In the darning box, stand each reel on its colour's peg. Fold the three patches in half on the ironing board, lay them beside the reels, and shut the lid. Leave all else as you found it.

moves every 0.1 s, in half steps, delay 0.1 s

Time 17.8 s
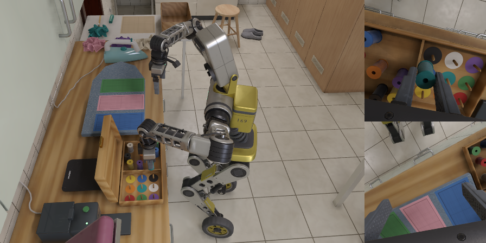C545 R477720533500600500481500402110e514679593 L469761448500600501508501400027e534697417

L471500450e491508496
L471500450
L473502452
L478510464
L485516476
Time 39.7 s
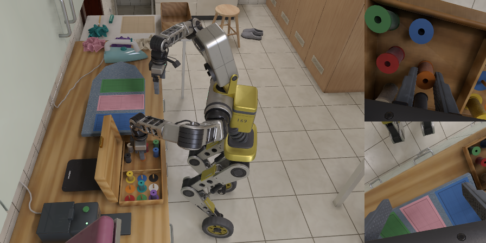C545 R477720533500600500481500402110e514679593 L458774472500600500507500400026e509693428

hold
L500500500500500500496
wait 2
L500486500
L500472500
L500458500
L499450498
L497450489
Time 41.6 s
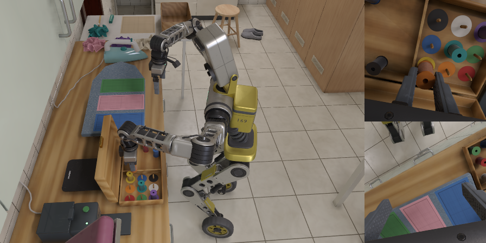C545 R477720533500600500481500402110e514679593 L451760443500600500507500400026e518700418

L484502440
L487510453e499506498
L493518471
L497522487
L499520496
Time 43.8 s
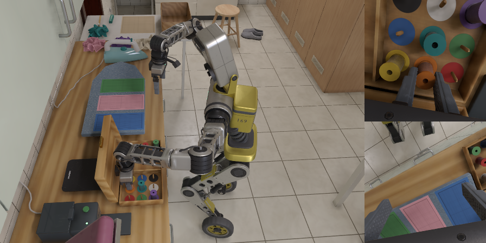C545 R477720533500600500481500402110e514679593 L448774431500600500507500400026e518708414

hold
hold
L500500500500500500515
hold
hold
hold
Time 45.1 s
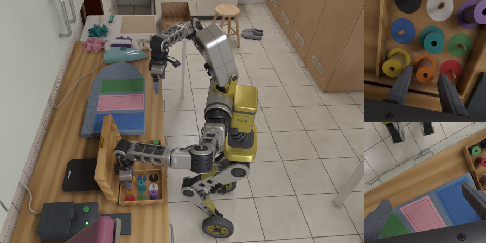C545 R477720533500600500481500402110e514679593 L448769431500600500507500400041e518707415

L494480542
L490492555
L491498562
L490500564
L490500564
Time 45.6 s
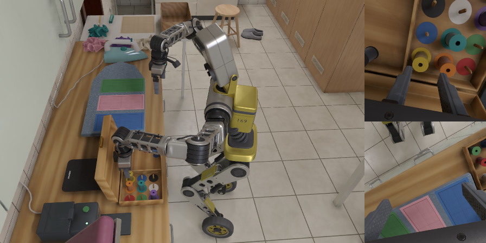C545 R477720533500600500481500402110e514679593 L446764443500600500507500400041e514700420

L490500564
L490500565
L490500564
L491502562
L493512552
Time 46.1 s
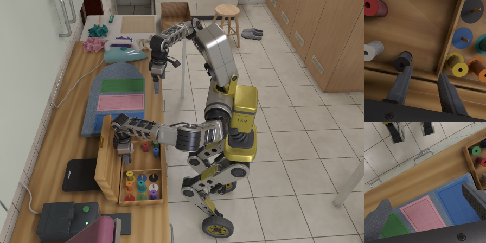C545 R477720533500600500481500402110e514679593 L443764459500600500507500400041e506695428

L495524538
L497536520
L499540506e488504507
L500534500
L500522500
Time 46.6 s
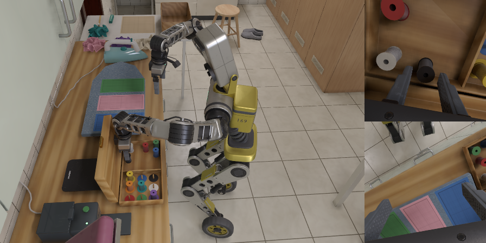C545 R477720533500600500481500402110e514679593 L442771469500600500507500400041e500694433

L500512500
hold
hold
hold
L500498500500500500483
hold
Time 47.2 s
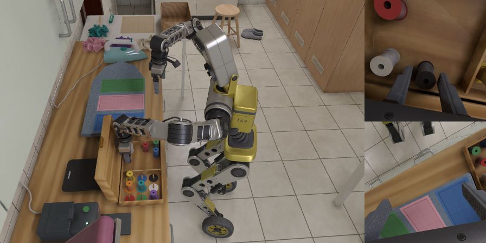C545 R477720533500600500481500402110e514679593 L442774469500600500507500400041e499694433

hold
L500500500500500500494
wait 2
L500488500
L500474500
L500460500
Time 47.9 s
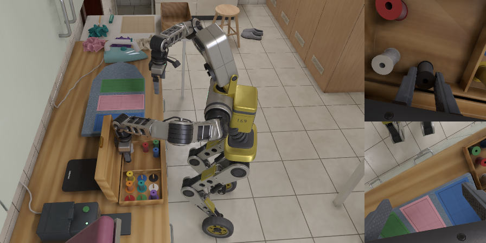C545 R477720533500600500481500402110e514679593 L442772469500600500507500400027e500694433

L500452498
L505450495
L513456489
L528474478
L543492468
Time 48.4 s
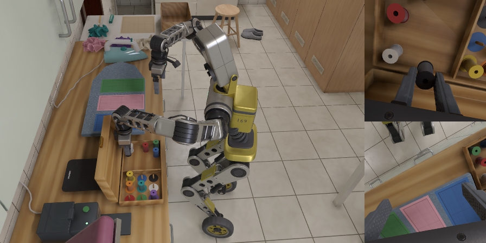C545 R477720533500600500481500402110e514679593 L444760467500600500507500400027e504691432

L549500461
L549500461
L549500461
L549500461
L549500461e552528464
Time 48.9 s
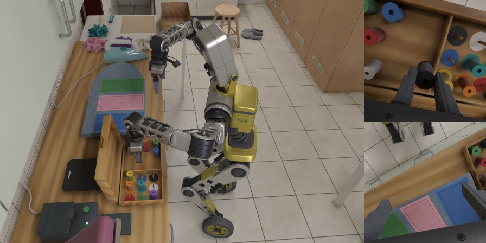C545 R477720533500600500481500402110e514679593 L457760457500600500507500400027e518696421

L549500461
L549500461
L548504465
L536512472
L521518483
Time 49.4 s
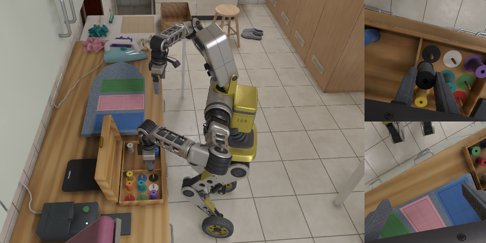C545 R477720533500600500481500402110e514679593 L470761447500600500507500400027e532706412

L510520492
L505518497
L500510500
L498504500
hold
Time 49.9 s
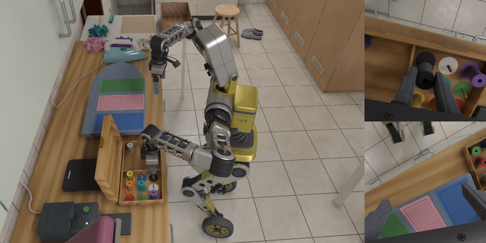C545 R477720533500600500481500402110e514679593 L472765446500600500507500400027e536707411

hold
L500502500
L500506500
L500512500
L500514500
L500518500
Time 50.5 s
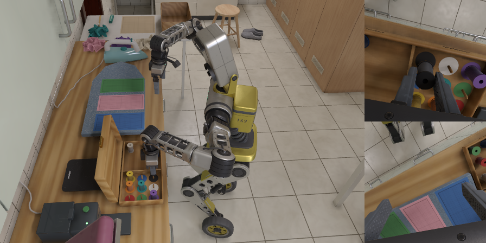C545 R477720533500600500481500402110e514679593 L472766445500600500507500400027e535708411

L500520500
L500520500
L500518500
L500516500
L500514500
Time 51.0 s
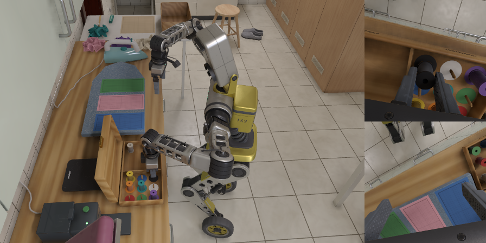C545 R477720533500600500481500402110e514679593 L472771445500600500507500400027e535709410

L500510500
L500508500
hold
hold
hold
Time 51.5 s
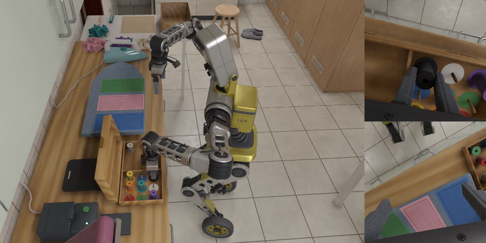C545 R477720533500600500481500402110e514679593 L472774445500600500507500400027e534710410

L500500500500500500513
hold
hold
hold
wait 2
L500486500
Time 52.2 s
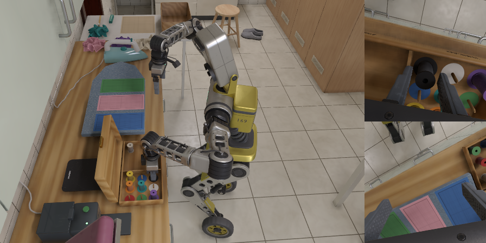C545 R477720533500600500481500402110e514679593 L472774445500600500507500400040e534710410

L500472500
L500460502
L497456505
L484466521e476494504
L472482536e454494509
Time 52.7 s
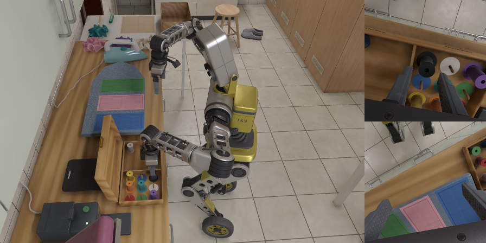C545 R477720533500600500481500402110e514679593 L472765446500600500507500400040e535708411

L464494547e444484517
L460500552
L460500554
L460500554
L459500556
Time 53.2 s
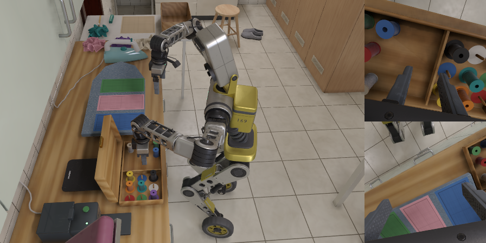C545 R477720533500600500481500402110e514679593 L461764460501600499507499400040e520702416

L459500556
L460500554
L458500553
L458500553
L460500552e454494542
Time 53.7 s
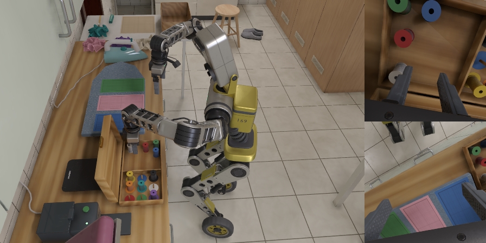C545 R477720533500600500481500402110e514679593 L450764474501600500507500400040e506692430

L466508547e455508530
L472518538e460518521
L482530522e469526507
L494538509e482524498
L500534500
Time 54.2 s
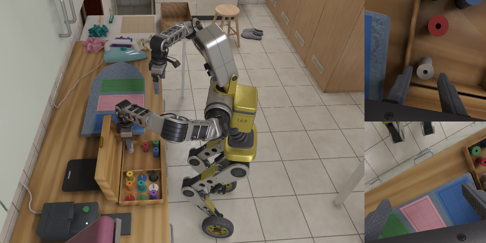C545 R477720533500600500481500402110e514679593 L443769484501600500507500400040e495695437

L500522498
L500510500
L500504500
hold
hold
L500500500500500500483
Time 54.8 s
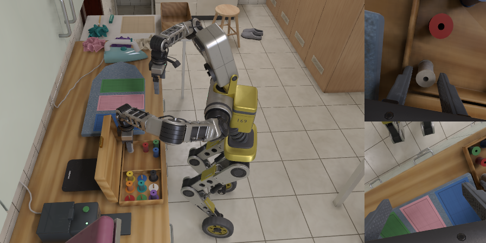C545 R477720533500600500481500402110e514679593 L443773484500600500507500400040e493697437

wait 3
L500500500500500500494
hold
hold
Le503492505
Le506476516
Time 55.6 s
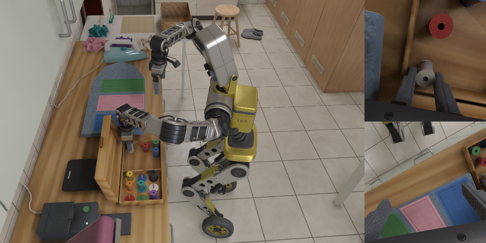C545 R477720533500600500481500402110e514679593 L443773484500600500507500400027e493697437

Le508466527
Le509464531
L500498500e510470527
L500486500e507482512
L500474500e508496494
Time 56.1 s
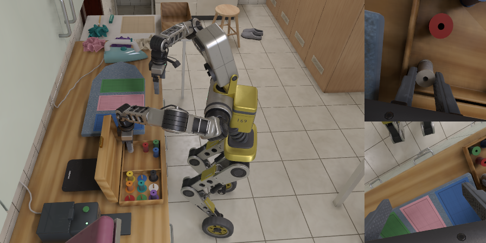C545 R477720533500600500481500402110e514679593 L443773484500600500507500400027e495689443

L500460500e508504484
L500452498e511504482
L504450493e516498484
L510458484
L519476466
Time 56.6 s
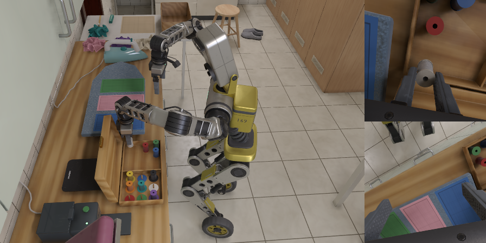C545 R477720533500600500481500402110e514678593 L443761483500600500507500400027e498689440

L529492452
L532500446
L530500446
L532500446
L532500446
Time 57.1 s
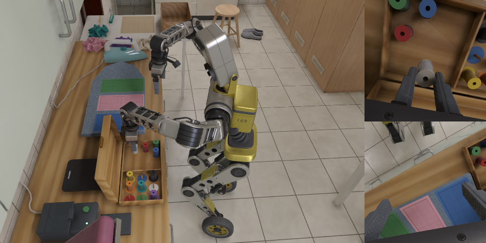C545 R477720533500600500481500402110e514679593 L450759471500600500507500400027e508692429

L531500444
L531500444
L533500444
L532500446
L532500446
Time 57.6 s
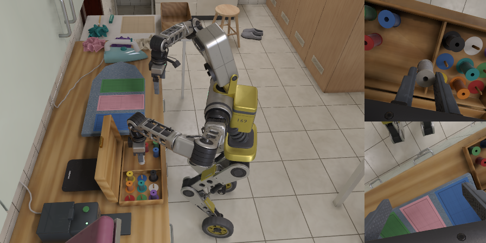C545 R477720533500600500481500402110e514679593 L460759455500600501507501400027e520701417

L531500444
L531500444e544542474
L532500446e548524483
L532500446e553504493
L530502448
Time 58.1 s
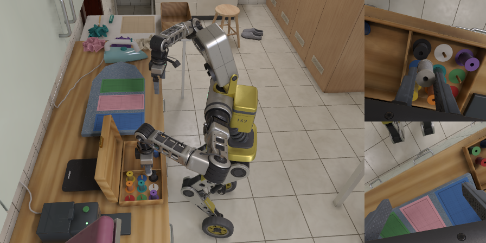C545 R477720533500600500481500402110e514679593 L469759440500600501507501400027e532713409

L522510460
L514518477
L507522489
L501518496
L500510500
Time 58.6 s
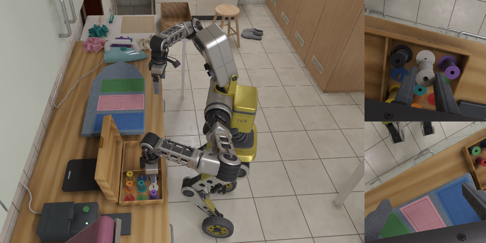C545 R477720533500600500481500402110e514679593 L473763433500600500507500400027e541711409

hold
hold
hold
L498502500
L498506500
L498512500
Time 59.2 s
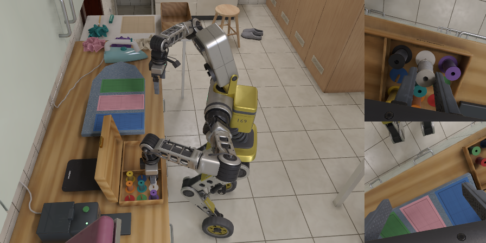C545 R477720533500600500481500402110e515679593 L473764433500600500507500400027e541711409

L500516500
L500518500
L500518500
L500518500
L500518500
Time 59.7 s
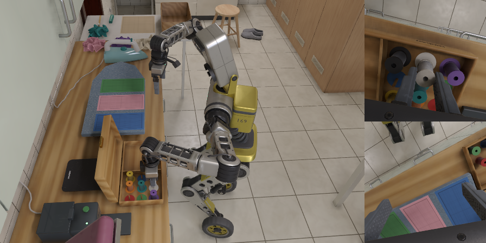C545 R477720533500600500481500402110e515679593 L473769433500600500507500400027e541712409

L500518500
L500516500
L500510500
L500506500
hold
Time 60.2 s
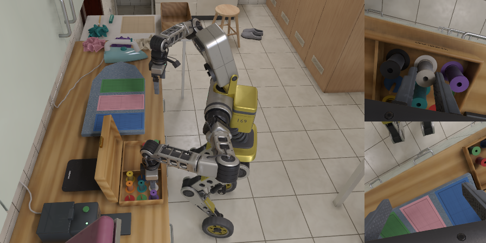C545 R477720533500600500481500402110e514679593 L473773433500600500507500400027e541712409

hold
hold
L500500500500500500513
hold
hold
hold
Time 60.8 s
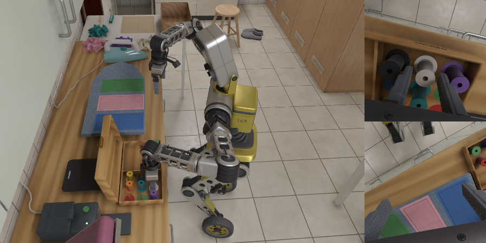C545 R477720533500600500481500402110e515679593 L473773433500600500507500400040e541712409

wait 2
L500488500
L500474500
L499464504
L498460510
L493472527
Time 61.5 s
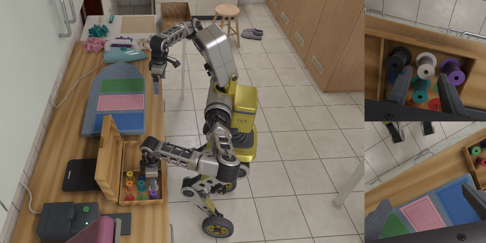C545 R477720533500600500481500402110e515679593 L473767433500600500507500400040e541712409

L491486545
L488496557
L487498561
L486500563
L486500563e454488511
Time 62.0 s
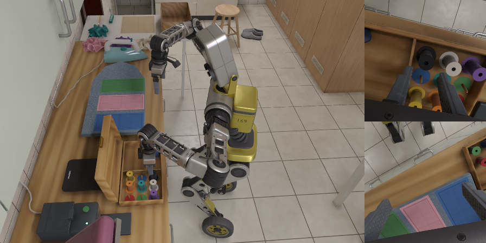C545 R477720533500600500481500402110e515679593 L470764447500600500507500400040e531717408

L485500560
L486498565
L486500565
L484500564
L484498564
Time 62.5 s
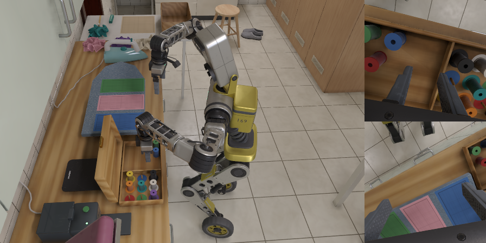C545 R477720533500600500481500402110e514679593 L466764464501600499507499400040e520706415

L486498565
L486500563
L485500560
L486508554
L491518545
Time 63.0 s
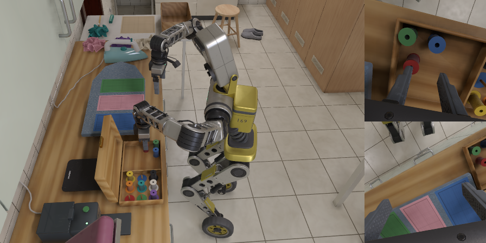C545 R477720533500600500481500402110e514679593 L462764481500600500507499400040e509693427

L494530525
L496536507
L500532500
L500522498
L500512500
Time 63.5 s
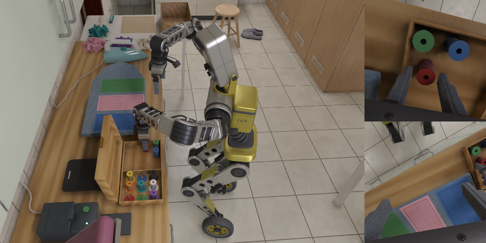C545 R477720533500600500481500402110e514679593 L461772485500600500507500400040e503692432

L500504500
hold
hold
L500500500500500500483
hold
hold
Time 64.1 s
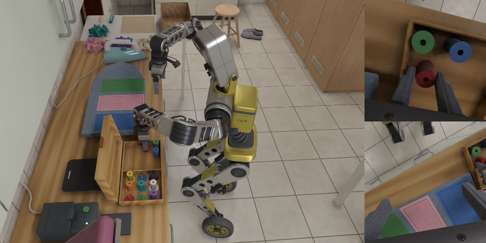C545 R477720533500600500481500402110e514679593 L461773485500600500507500400026e503693432

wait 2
L500498500500500500496
hold
L500500500
hold
L500494500
L500482500
L500466500
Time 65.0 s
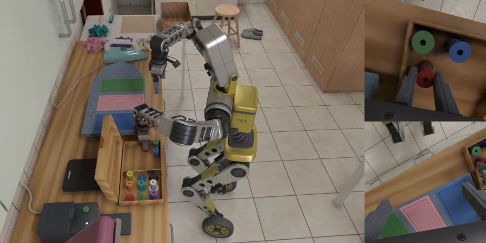C545 R477720533500600500481500402110e514679593 L461773485500600500507500400026e503692432

L500454500
L499450496
L497454487
L495466472
L491484452
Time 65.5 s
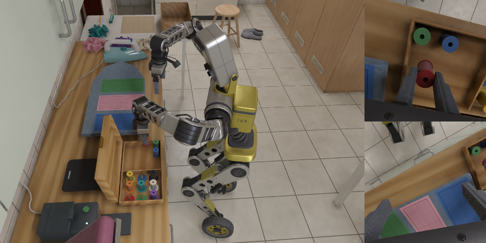C545 R477720533500600500481500402110e514679593 L460762484500600500507500400026e507691431

L488496439
L489502437
L489500437
L489500437
L487500437
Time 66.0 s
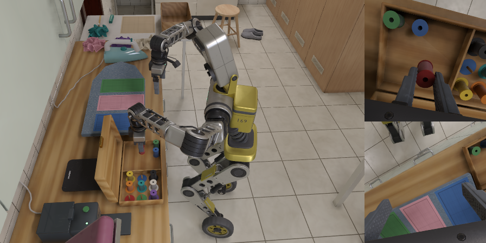C545 R477720533500600500481500402110e514679593 L458759469500600500507500400026e513697422

L487500437
L489500437
L489500437
L489500437
L489500437
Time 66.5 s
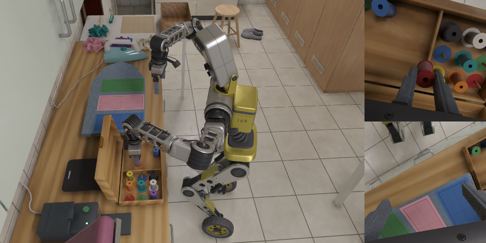C545 R477720533500600500481500402110e514679593 L455759453500600500507500400026e517705415

L489500437
L487500437
L487502437
L489500437
L489500437
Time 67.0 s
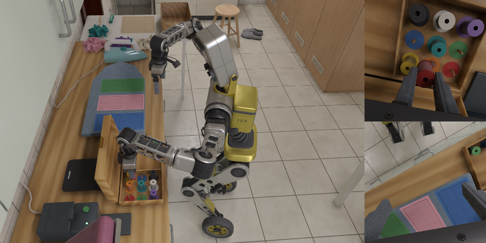C545 R477720533500600500481500402110e514679593 L452759434500600500507500400026e520712412

L488500439
L490506448
L493516463
L495522480
L498520493
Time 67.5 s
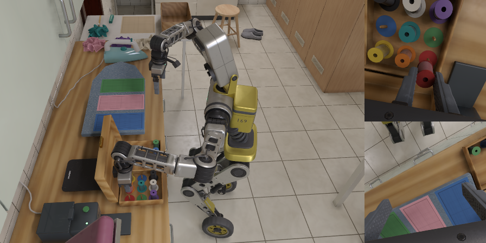C545 R477720533500600500481500402110e514679593 L449761419500600500507500400026e520715411

L500514500
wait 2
L500500500
hold
L500502500
L500504500
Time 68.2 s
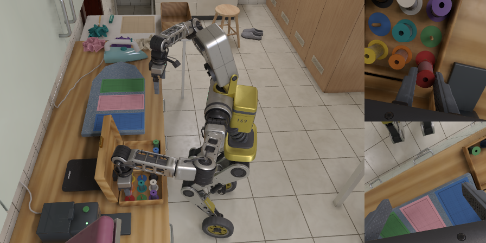C545 R477720533500600500481500402110e514679593 L449764419500600500507500400026e520717410

L500508500
L500514500
L500518500
L500518500
L500518500
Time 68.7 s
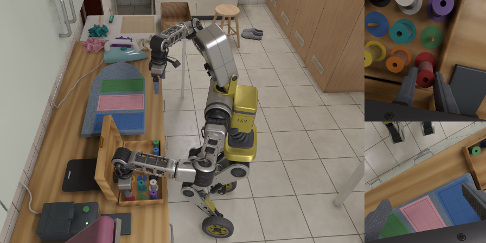C545 R477720533500600500481500402110e514679593 L449767419500600500507500400026e520719410

L502520500
L502520500
L500516500
L500510500
L500508500
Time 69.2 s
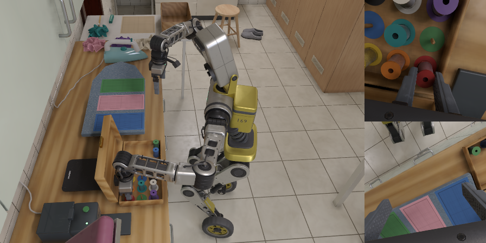C545 R477720533500600500481500402110e514679593 L449772419500600500507500400026e521722409

L500506500
hold
hold
hold
L500500500500500500514
hold
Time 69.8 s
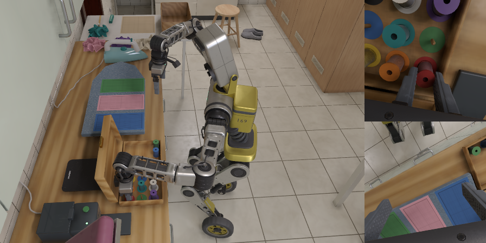C545 R477720533500600500481500402110e514679593 L449773419500600500507500400026e521723409

hold
hold
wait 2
L498488500
L500474500
L501462502
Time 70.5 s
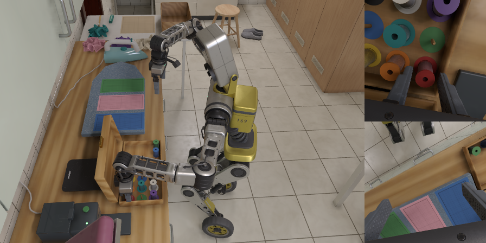C545 R477720533500600500481500402110e514679593 L449772419500600500507500400040e520722409

L504458509
L513470530
L519486548
L525496558
L526500560
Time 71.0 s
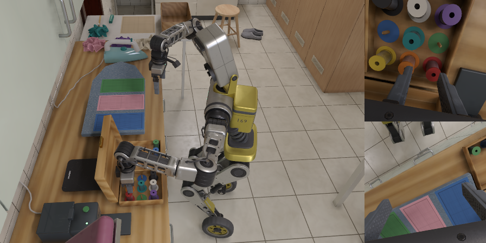C545 R477720533500600500481500402110e514679593 L452764425500600500507500400040e522719409

L526500562
L526500562
L526500562
L526500562
L526500562
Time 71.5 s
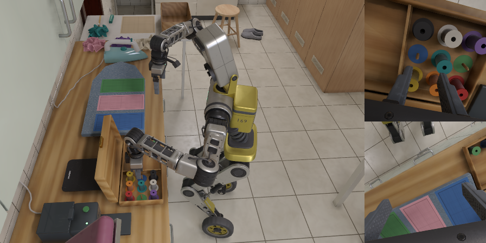C545 R477720533500600500481500402110e514679593 L459764442500600499507499400040e522718409

L526500562
L526500562
L528500561
L528500561
L526500562
